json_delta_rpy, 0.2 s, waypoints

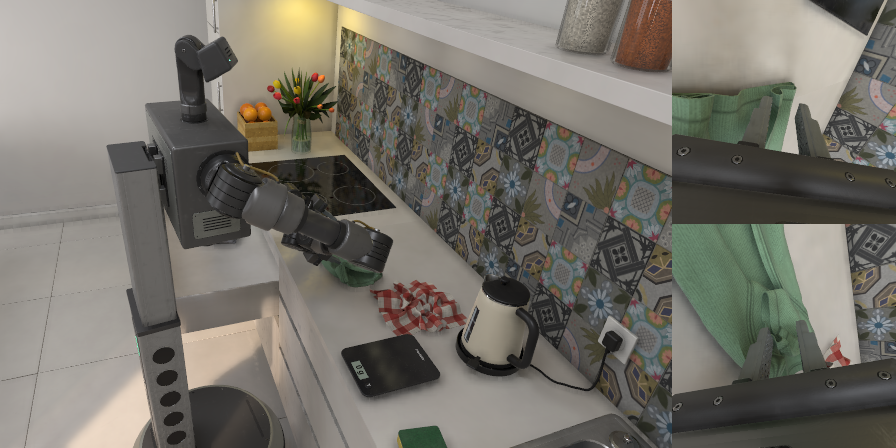R 475 -58 414, 81 3 -59, 59 -15 80, 28. L 563 187 393, 76 -10 -64, 64 -8 77, 28. Base. Camera -219 -1240 1323, 43 75 -50, 88 -46 6

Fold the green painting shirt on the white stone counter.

{"right": {"position": {"x": -14.7, "y": 1.3, "z": 9.9}}, "left": {"position": {"x": -15.4, "y": 2.1, "z": 7.8}, "rotation": {"roll": 0.0, "pitch": -0.1, "yaw": 0.0}}}
